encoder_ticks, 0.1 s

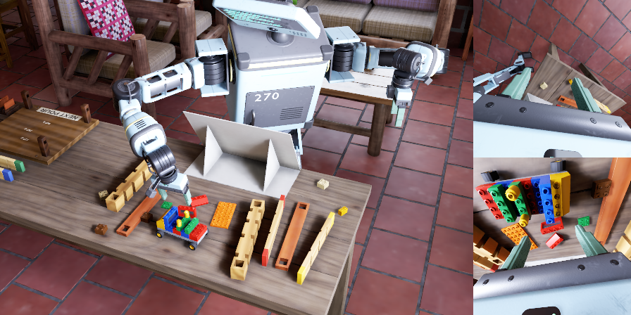R joints 114 71 -105 95 102 -84 -128, 428 -435 119, -21 16 -96, -52 -85 -2, 82. L joints 112 71 -66 123 103 -109 129, 380 339 313, 1 -1 -100, 97 -26 1, 75. Torso joints 443. Base. Camera 1785 -447 1244, -80 13 -58, 18 98 -2
3340,2858,853,3124,3214,1090,596,82,3320,2853,1302,3446,3222,805,3521,75,443,0,0,2048

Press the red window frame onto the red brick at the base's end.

3327,2906,841,3270,3091,1165,663,82,3320,2853,1301,3446,3221,805,3521,75,443,0,0,2048
